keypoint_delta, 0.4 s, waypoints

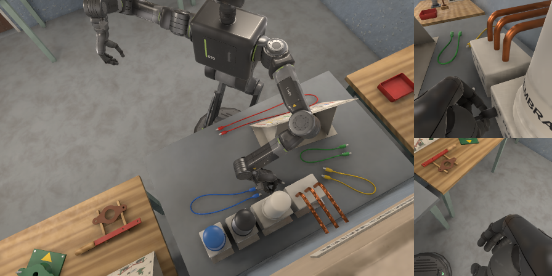R -456 886 811, 48 88 -1, -73 39 -56, 28, tips 15 25 124, 21 69 125, 4 68 125, -12 69 122, -28 71 110. L 218 1203 271, 18 87 -46, -89 -5 -44, 1, tips 12 -39 122, 15 -63 126, 6 -45 63, -10 -42 56, -22 -42 51. Base. Camera 2089, -6 91 41, 100 6 0

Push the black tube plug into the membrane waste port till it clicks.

R500500498503498503497502498t500500500i500500500m500500500r500500500l500500500 L504502499503498499495498495t508465480i509544474m500500500r499498499l501500500 B500500500
